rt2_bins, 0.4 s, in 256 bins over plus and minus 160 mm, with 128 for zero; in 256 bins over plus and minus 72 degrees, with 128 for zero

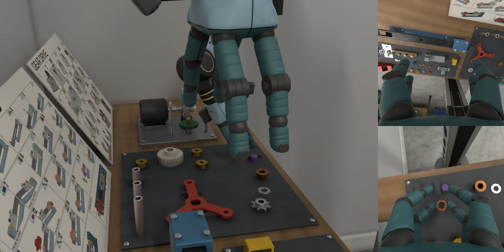R 262 -251 902, -49 15 -86, 29 96 0, 27, tips 18 -22 131, 19 22 131, -19 18 133, -19 -16 132. L 489 163 1156, 0 0 -100, 0 -100 0, 112, tips 19 66 131, 19 -66 131, -19 -66 131, -19 66 131. Base. Camera 627 473 1286, -28 -88 -39, -95 31 -2

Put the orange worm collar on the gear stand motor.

0 120 85 127 119 100 133 194 128 128 128 128 128 128 128 128 128 128 128 128 128 128 128 128 128 128 0 128 128 128 128 128 128 128 128 128 128 128 128 128 128 128
